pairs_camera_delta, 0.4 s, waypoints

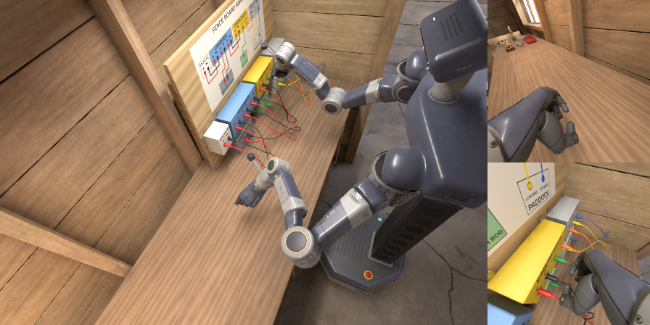R 143 -421 1262, -33 51 79, 46 -64 61, 9, tips 18 30 106, 18 64 108, 6 44 74, -10 40 66, -22 39 60. L 2 144 1055, -17 29 94, 68 -66 32, 10, tips 18 -29 106, 17 -65 108, 7 -43 74, -10 -40 66, -21 -39 59. Base. Camera 1047, -16 -57 -81

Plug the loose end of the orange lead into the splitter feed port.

R: position x=-45 y=+71 z=-16 rotation rx=-8.9 ry=-2.6 rz=+3.7 grip=+1 thumb thumb_x=+0 thumb_y=+0 thumb_z=+0 index index_x=+0 index_y=+0 index_z=+0 middle middle_x=+0 middle_y=+0 middle_z=+0 ring ring_x=+0 ring_y=+0 ring_z=+0 little little_x=+0 little_y=+0 little_z=-1 | L: position x=+0 y=+0 z=+0 grip=+1 thumb thumb_x=+0 thumb_y=+0 thumb_z=+0 index index_x=+0 index_y=+0 index_z=+0 middle middle_x=+0 middle_y=+0 middle_z=+0 ring ring_x=+0 ring_y=+0 ring_z=-1 little little_x=+0 little_y=+0 little_z=-1 | base forward=+0 left=+0 turn_left=+0.0
